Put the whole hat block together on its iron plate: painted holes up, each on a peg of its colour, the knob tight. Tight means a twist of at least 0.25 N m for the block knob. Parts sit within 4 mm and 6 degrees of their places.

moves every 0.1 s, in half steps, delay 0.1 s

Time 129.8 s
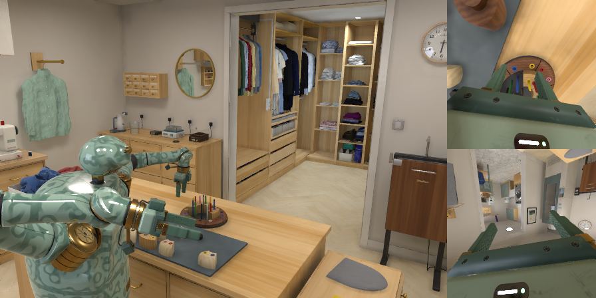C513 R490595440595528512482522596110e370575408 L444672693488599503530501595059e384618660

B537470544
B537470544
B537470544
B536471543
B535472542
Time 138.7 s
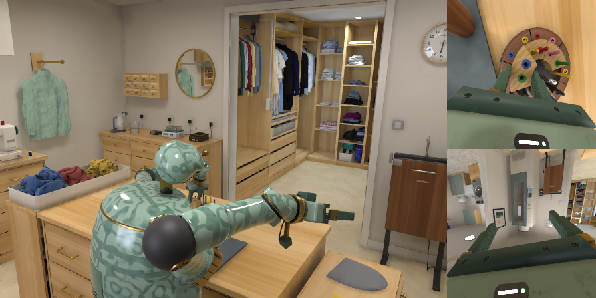C513 R574595465582528551443522579110e479575386 L463679684478593531583501556043e412628631

L502538500
L502530500
L498524500
L496520500502500498514
L496512500
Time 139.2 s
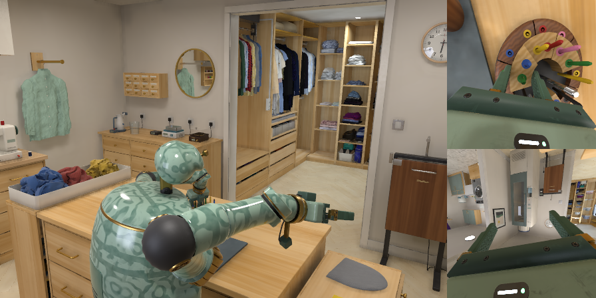C513 R574595465582528551443522579110e479575386 L463690684479593531583501556043e412631631

L498502500500500500500
hold
hold
hold
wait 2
L498496500
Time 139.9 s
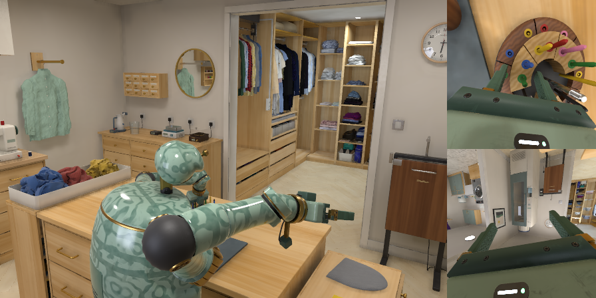C513 R574595465582528551443522579110e479575386 L463691685479593531583500556057e412631631

L498480498
L500458498
L500438500
L500422500
L498412498
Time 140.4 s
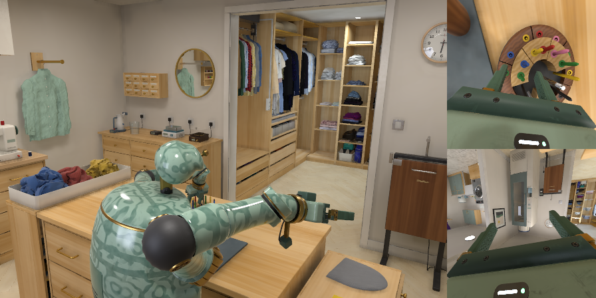C513 R574595465582528550443522579110e479575386 L463681685479593532583500556057e411629631

L491412495498500500510
L458436481496496498500
L420470463493490495500
L397496452491488495500
L389508447489486493500
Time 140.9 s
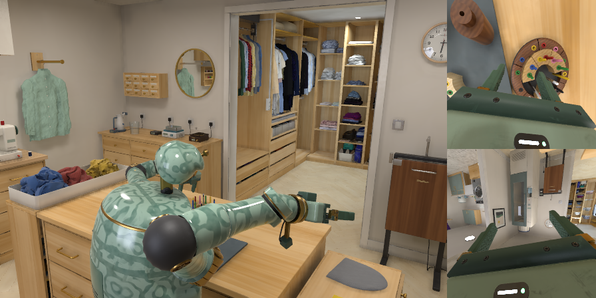C513 R574595465581528551443522579110e479575386 L451664679480594528581499559067e402622629

L388516445489486493500e398462440
L389520445489486493500e405474433
L388524445489486491500e412480426
L388524445489486491500e417484418
L389524445489486491500e427496417
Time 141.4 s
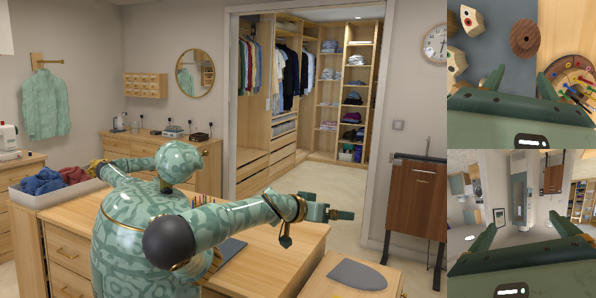C513 R574595465581528551443522579110e479575386 L421669665485597517573499569067e375613612

L391524447489484491500
L393526450489486491500
L393528450491486491500
L391528449491486489500e459510415
L395526450491486489500e469514422
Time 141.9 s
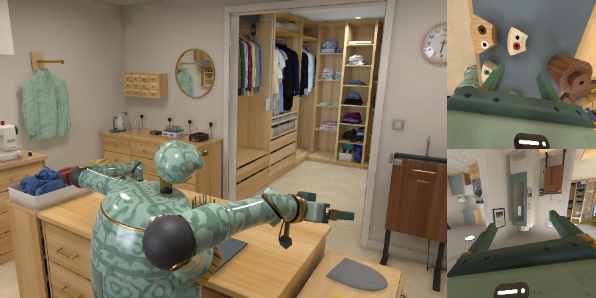C513 R574595465581528551443522579110e479575386 L391676651492599507562500578067e358612589

L406524457493486491500e477512433
L419522465495488493500e486510450
L441516473494492495500e490506463
L458512481496496498500
L479506490498498498500
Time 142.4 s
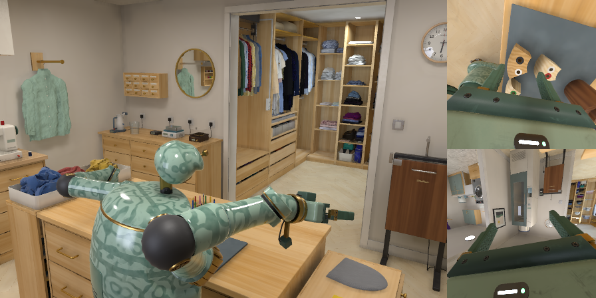C513 R574595465582528551443522579110e478575386 L369682641500600501554500584067e352616572

hold
L500498500
hold
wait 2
L500522502
L498540502500500502500
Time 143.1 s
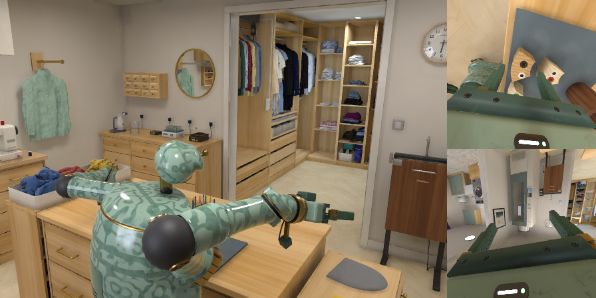C513 R574595465582528551443522579110e479575386 L367682641500600500554500584067e351616570

L498538502
L500526500
L500514498
hold
L500500500
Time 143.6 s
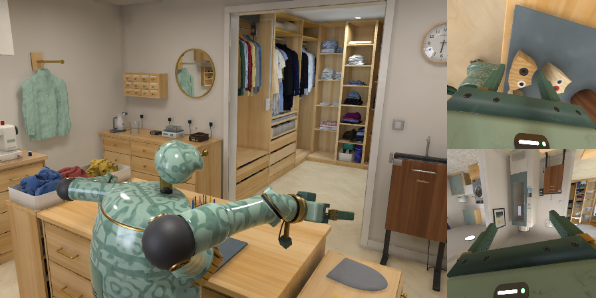C513 R574595465582528551443522579110e478575386 L367691641500600500554500584067e351620572

hold
hold
hold
L500498500500500500468
hold
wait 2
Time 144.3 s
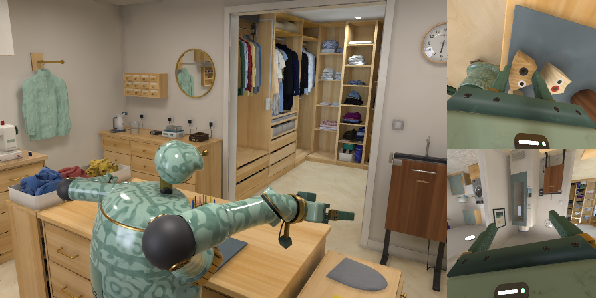C513 R574595465582528551443522579110e478575386 L367691641499600500554500584046e352619572

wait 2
L500484500
L500464500
L500446498e500476496
L504436500500498500500e500474496
L531432512500496500500
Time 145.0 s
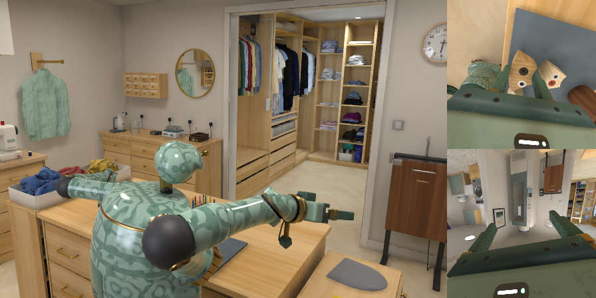C513 R574595465582528550443522579110e478575386 L367684641499600500554500584046e351616571

L566434524498492500500
L591448530498490500500
L605462536500488498500e521496563
L609470537500488498500e526506571
L611476537500488500500e533506578
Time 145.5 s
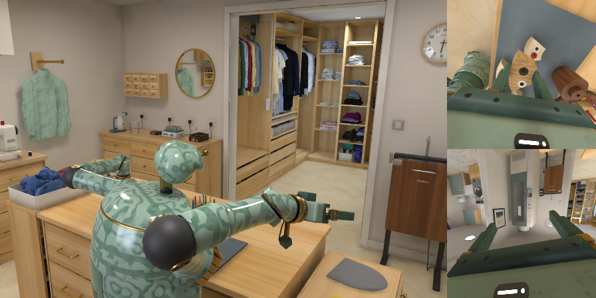C513 R574595465582528550443522579110e479575386 L386668647499600500547500588046e355610581

L612480539500488500500
L612482539500488498500
L612486539500488498500
L612488539502486500500e563518582
L613490537502486500500e572522579
